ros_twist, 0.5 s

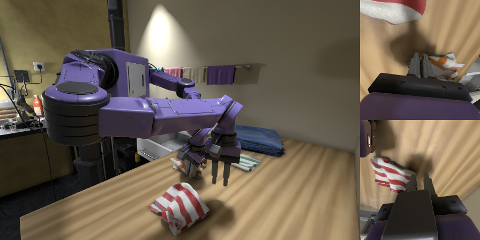R 504 -275 929, 0 0 -100, 99 -12 0, 22. L 403 -124 845, -14 16 -98, -74 64 21, 10. Base. Camera 450 -720 1230, -15 95 -26, 99 16 1

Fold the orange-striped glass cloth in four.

right_twist: {linear: {x: 0.000, y: 0.000, z: 0.000}, angular: {x: 0.00, y: 0.00, z: 0.00}}
right_gripper: {position: 0.022}
left_twist: {linear: {x: -0.006, y: 0.011, z: 0.022}, angular: {x: -0.06, y: -0.06, z: -0.04}}
left_gripper: {position: 0.005}
cmd_vel: {linear: {x: 0.000, y: 0.000}, angular: {z: 0.000}}
